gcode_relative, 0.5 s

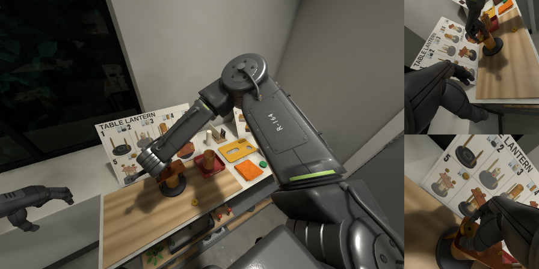R 484 -35 136, 0 0 -100, 100 -4 0, 18, tips 12 17 104, 13 59 105, 6 37 55, -8 35 49, -18 34 44. L 440 235 206, 0 -1 -100, -52 85 0, 60, tips 13 -3 105, 20 -76 105, 5 -76 105, -9 -34 55, -18 -33 50. Base. Camera 128 -40 591, 67 -37 -64, -49 -87 0

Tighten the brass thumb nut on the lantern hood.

T1 G91 G1 X-1.7 Y-0.3 Z-0.4 A-0.3 B0.0 C45.9 S18.9
T1 M100 (index) 0.0 1.0 0.0
T1 M100 (middle) 0.0 0.0 4.5
T1 M100 (ring) 0.1 -2.0 3.7
T1 M100 (little) 0.9 -0.7 3.0
T2 G91 G1 X0.0 Y-0.1 Z0.0 A0.0 B0.0 C0.0 S60.6
